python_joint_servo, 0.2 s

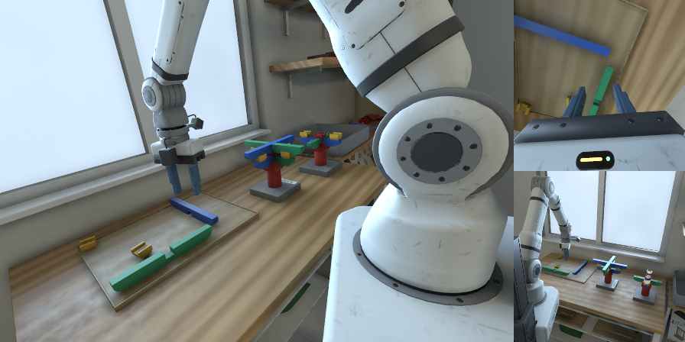R joints 14 26 115 -1 39 76, 520 -114 146, 0 -1 -100, -100 -2 0, 47. Torso joints 481. Base. Camera 150 319 371, 36 -87 -35, -93 -35 -11
arm.servo_j([0.239, 0.458, 2.003, -0.017, 0.678, 1.329])
arm.gripper.move(0.047)
torso.move(0.481)
base.move(0.000, 0.000, 0.000)

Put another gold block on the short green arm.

arm.servo_j([0.148, 0.546, 1.913, -0.007, 0.677, 1.522])
